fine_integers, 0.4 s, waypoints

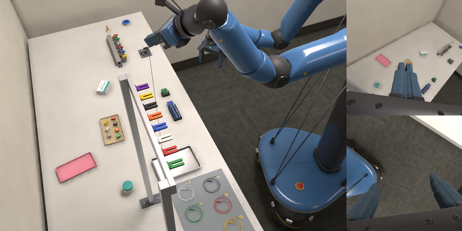R 519 -272 135, 4 1 -100, 80 -60 3, 94. L 778 246 669, 67 -45 -59, -55 -84 1, 2. Base. Camera 745 1030 1224, -1 -67 -75, -99 8 -6
51936,-27205,13547,27938,14048,675,9400,77770,24629,66857,24759,-7369,12591,196,0,0,0

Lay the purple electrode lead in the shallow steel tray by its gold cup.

51921,-27278,10910,27941,14045,683,9400,77749,24693,66794,24762,-7371,12601,0,-3,1,1
